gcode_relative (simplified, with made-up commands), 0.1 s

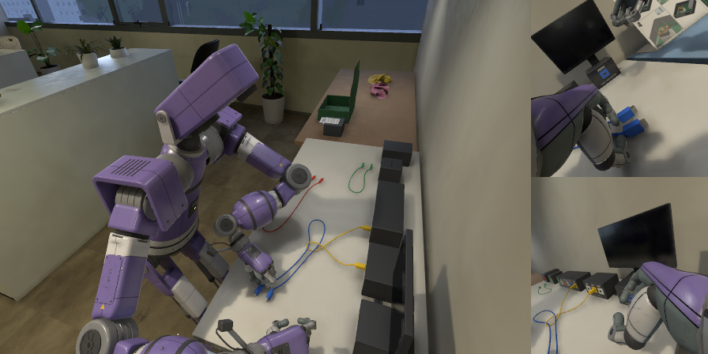R 460 -242 140, -10 79 -60, 94 28 21, 9, tips 17 30 107, 18 64 108, 6 44 74, -10 40 67. L 318 -92 10, 24 -10 -97, -95 20 -25, 9, tips 18 -30 107, 18 -64 108, 6 -43 75, -10 -40 66. Base. Camera 571 -613 817, -32 76 -57, 93 36 -6

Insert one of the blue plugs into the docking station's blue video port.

T1 G91 G1 X0.0 Y0.0 Z0.0 A0.0 B0.0 C0.0 S9.1
T2 G91 G1 X0.0 Y0.0 Z0.0 A0.0 B0.0 C0.0 S8.4
